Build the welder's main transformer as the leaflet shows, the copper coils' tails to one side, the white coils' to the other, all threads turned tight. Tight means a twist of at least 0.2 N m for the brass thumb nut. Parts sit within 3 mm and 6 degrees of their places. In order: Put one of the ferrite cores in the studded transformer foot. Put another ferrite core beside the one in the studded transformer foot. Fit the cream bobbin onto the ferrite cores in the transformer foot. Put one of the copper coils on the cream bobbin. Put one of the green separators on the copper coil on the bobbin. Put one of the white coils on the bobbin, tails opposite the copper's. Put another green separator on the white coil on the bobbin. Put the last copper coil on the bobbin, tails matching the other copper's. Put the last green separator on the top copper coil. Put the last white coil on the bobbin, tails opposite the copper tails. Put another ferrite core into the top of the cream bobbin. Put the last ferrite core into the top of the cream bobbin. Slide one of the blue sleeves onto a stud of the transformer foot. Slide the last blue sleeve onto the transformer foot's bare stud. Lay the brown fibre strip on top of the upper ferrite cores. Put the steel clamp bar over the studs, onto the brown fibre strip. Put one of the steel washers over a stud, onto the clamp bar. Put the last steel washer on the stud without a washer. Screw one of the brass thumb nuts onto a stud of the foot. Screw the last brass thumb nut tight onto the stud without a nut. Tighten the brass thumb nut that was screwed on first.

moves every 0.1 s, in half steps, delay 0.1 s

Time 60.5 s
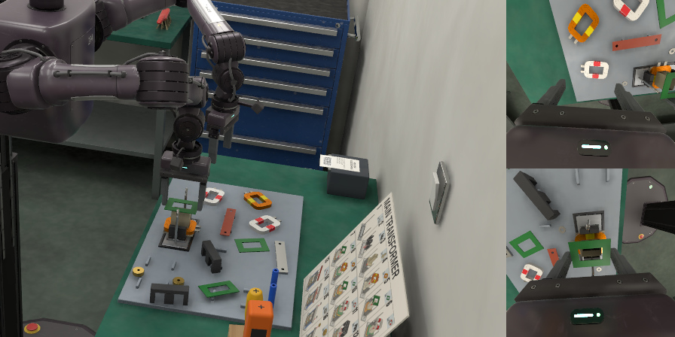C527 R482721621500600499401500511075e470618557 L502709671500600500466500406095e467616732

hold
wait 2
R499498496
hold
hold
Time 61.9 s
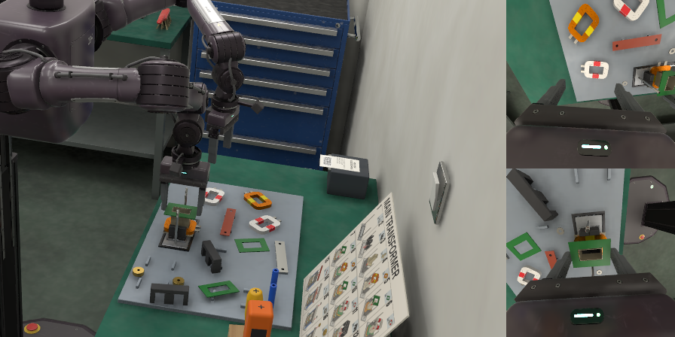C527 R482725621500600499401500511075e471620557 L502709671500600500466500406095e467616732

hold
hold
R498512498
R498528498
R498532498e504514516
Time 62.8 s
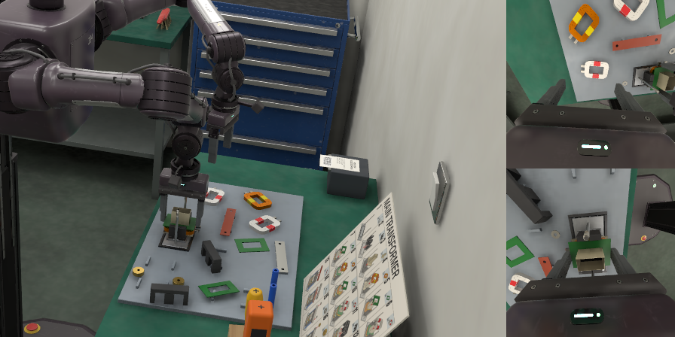C527 R482733621500600499401500511075e472625559 L502709672500600500466500406095e467616732

hold
hold
R498500498500500500510 L498520498500500500505
R498500498500500500508 L495544497
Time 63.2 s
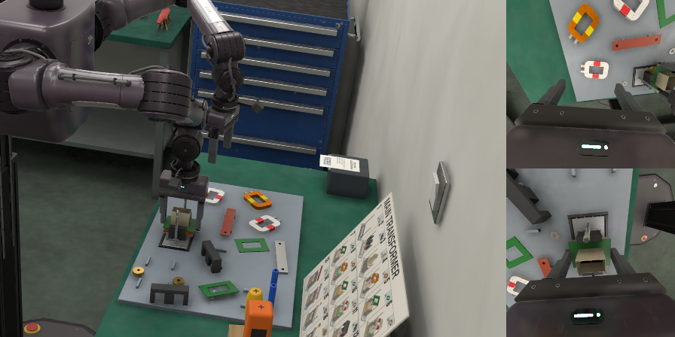C527 R482734621500600499401500511075e472625559 L502710671500600500466500406095e467617732

L493570493
L490588487
L490580487
R498494498 L493556491
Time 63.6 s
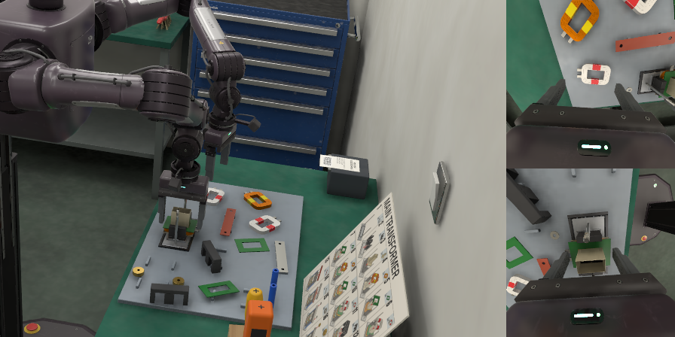C527 R482734621500600499401500511083e472626559 L501724670500600500466500406100e470622729

R496472499 L495526495
R496446499 L495506497
R498422498
R501412494e486446486
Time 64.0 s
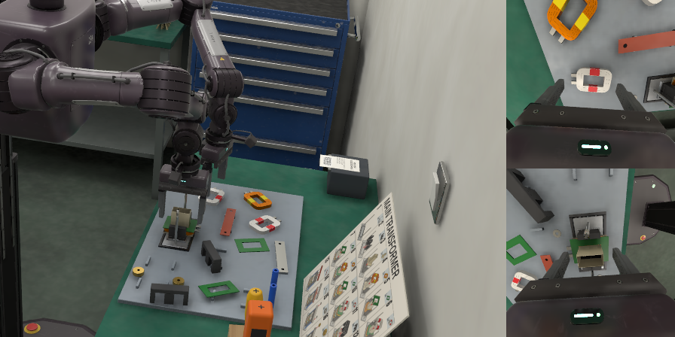C527 R482728621500600499401500511083e471622558 L500732669500600500466500406100e472626727

R507428479500496500500 Le505494491
R514452459500490500500
R525474434500482500500
R534488412500476500500
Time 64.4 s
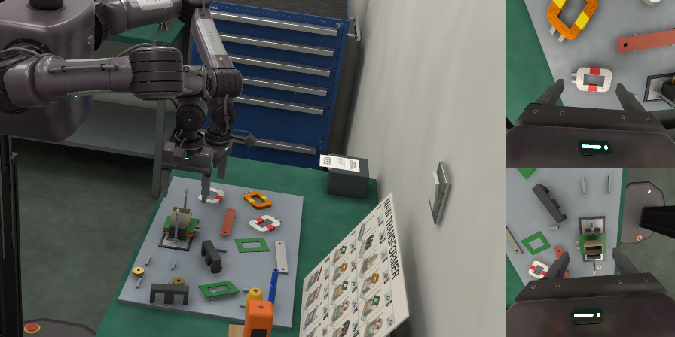C527 R484713616500600499400500507083e467612551 L500732669500600500466500406100e472625727

R538494399500472500500
R539494397500472500500
R539492395500472500500e464486447 L498498500
R541492395500472500500e465486455
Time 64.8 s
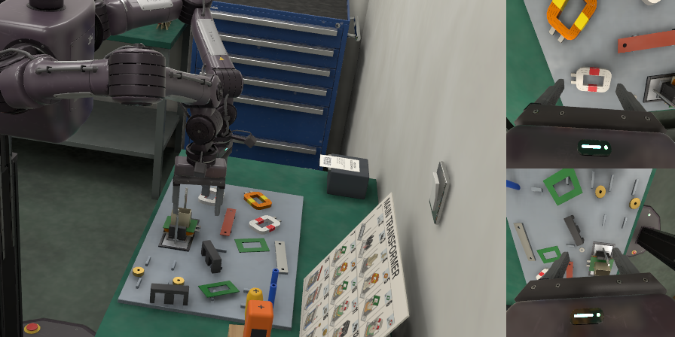C527 R493711595500600500401500487083e460610537 L500732669500600500466500406100e472625727

R541494397500472500500e468490460
R538494401500474500500e474506463
R529494421500478498500e481518468
R518498445498484498500
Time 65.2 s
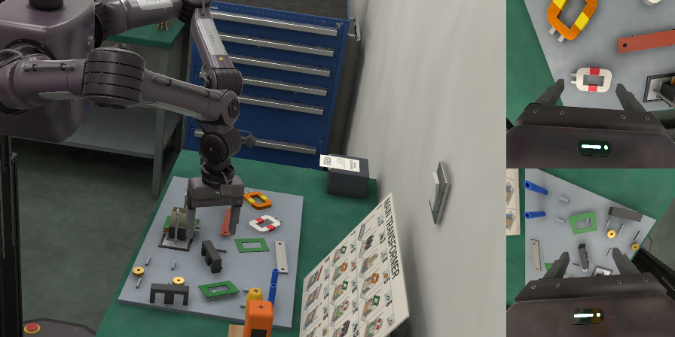C527 R503709570500600500406500465083e451609525 L500732669500600500466500406100e472625727

R508498473498492500500
hold
hold
hold
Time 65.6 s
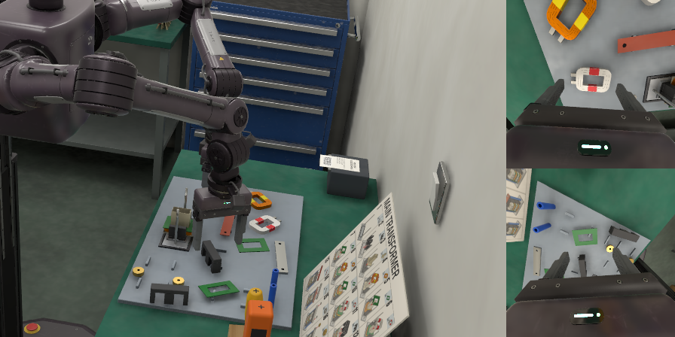C527 R505709565500600500408500460083e450609524 L500732669500600500466500406100e472625727

hold
hold
hold
R498500502
hold
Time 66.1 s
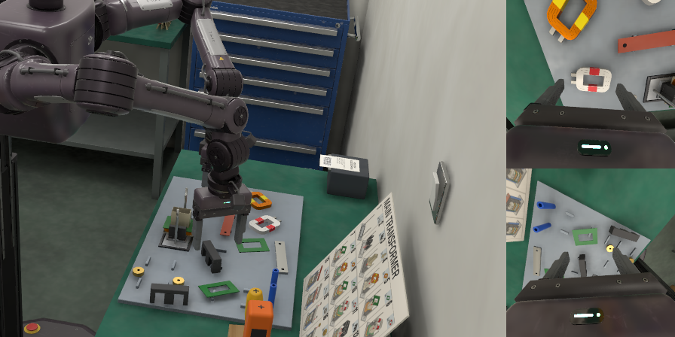C527 R505709565500600500408500460083e451609524 L500732669500600500466500406100e472625727

hold
hold
L498512500
L498524500500498500500
L498526500
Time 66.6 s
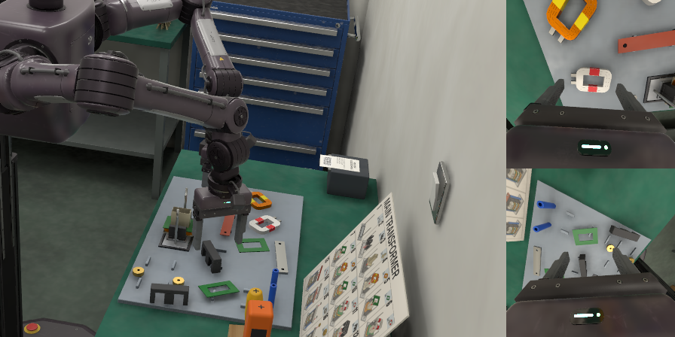C527 R505709565500600500408500460083e451609524 L500733669500600500466500406100e472626727

L498522500
R496498501 L498520500
L496518501
hold
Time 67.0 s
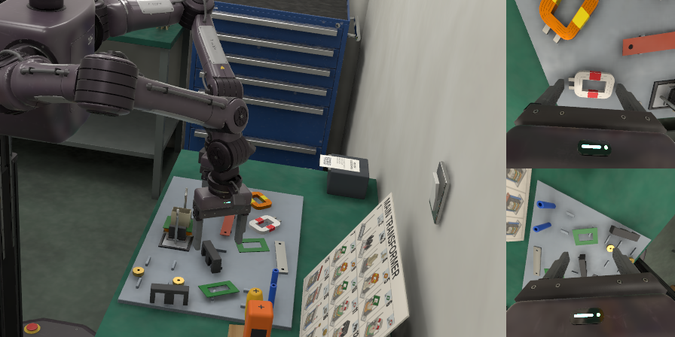C527 R505709565500600500408500460083e451609524 L500739669500600500467500406100e474629726

L498502500
hold
hold
L498498498500500500480
hold
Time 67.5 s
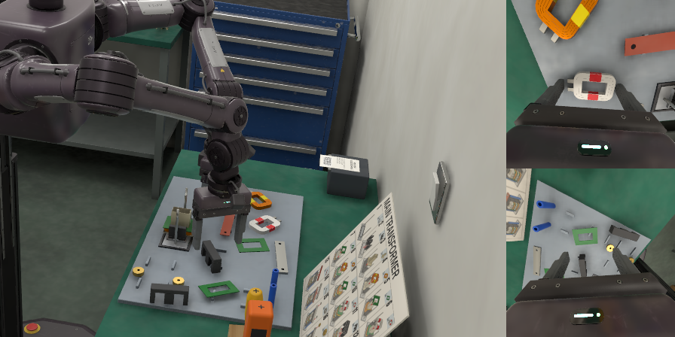C527 R505709565500600500408500460083e451609524 L500740669500600500467500406100e474630726

L498498500
hold
hold
hold
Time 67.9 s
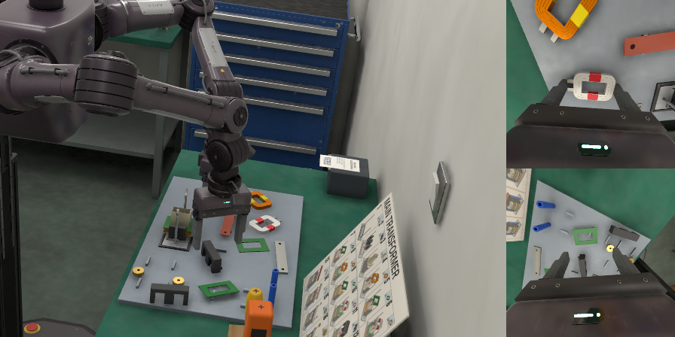C527 R505709565500600500408500460083e451609524 L500740669500600500467500406088e474630725

L498494500
L498472498500498500500
L495444491500492500500
L486422472500472500500
L479414453500448500500
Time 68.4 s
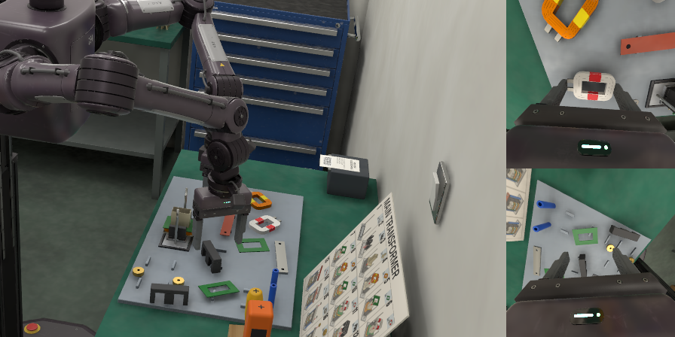C527 R505709565500600500408500460083e451609524 L499734668500600500470500405088e473627727

L472426433500430500500e519478465
L468444422500420500500e528478445
L468456418500414500500e530468431
L468460418500412500500e527460423
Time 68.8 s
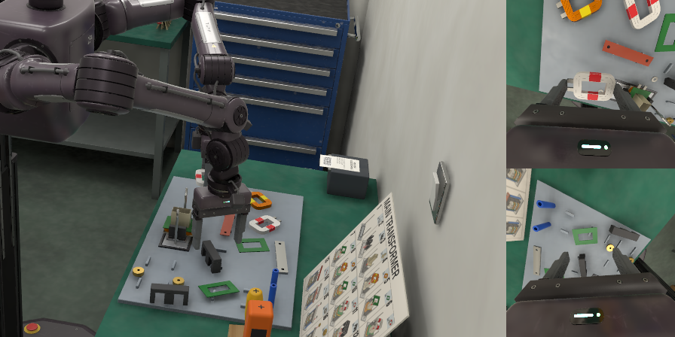C527 R505709565500600500408500460083e451609524 L494718654500600500519500402088e476622720

L464460420500412500500e521460424
L464460422500412500500e515464425
L466458420500412500500e511464424
L469462424498416500500e508474428
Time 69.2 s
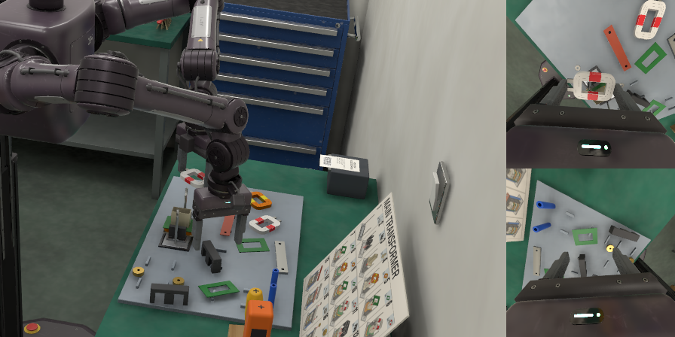C527 R505709565500600500408500460083e451609524 L487710636500600501576500435088e481613704

L473480439498430500500e506490443
L479502457500448500500e509512454
L488536475500470500500e513532468
L495562491498486500500e513542478
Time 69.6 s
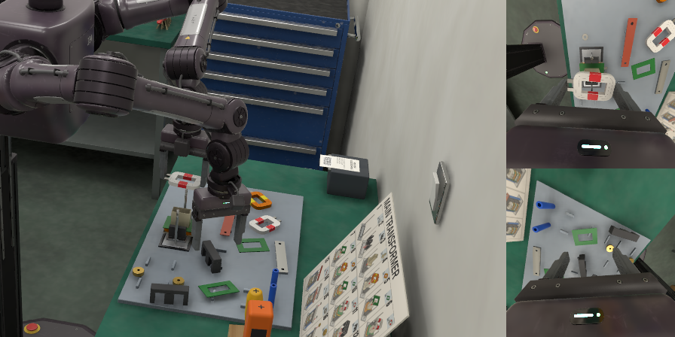C527 R505709565500600500408500460083e451609524 L481707621500600501599500485088e483612689

L498566500e510540486
R498498502 L498554502e506532489
L496528503
hold
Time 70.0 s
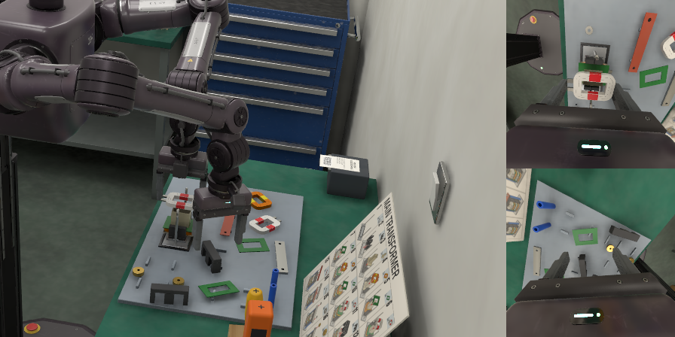C527 R505709565500600500408500460083e451609524 L481719621499600500599501489088e485618687

L498498502
L498498502
hold
hold
hold
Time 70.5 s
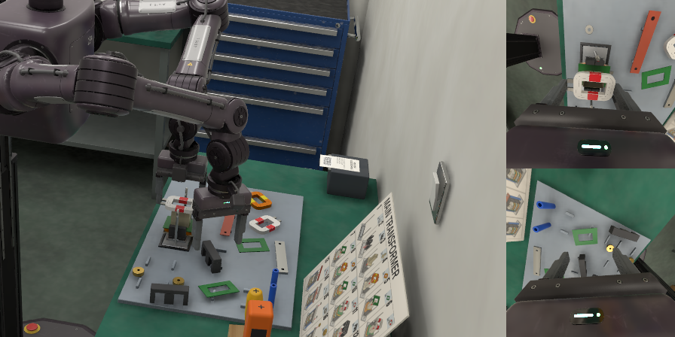C527 R505709565500600500408500460083e451609524 L480721621500600500599500489088e485619687

L499498504
hold
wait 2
L498504502
L498510502500498500500
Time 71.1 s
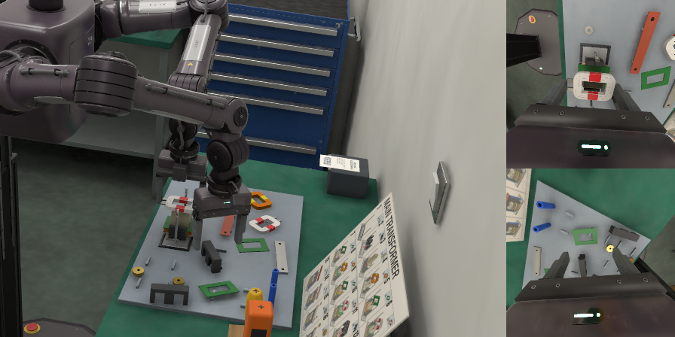C527 R505709565500600500408500460083e451609524 L481721621500600500599500489088e485619687

L498512500
L498510500
L498508502
L496506503
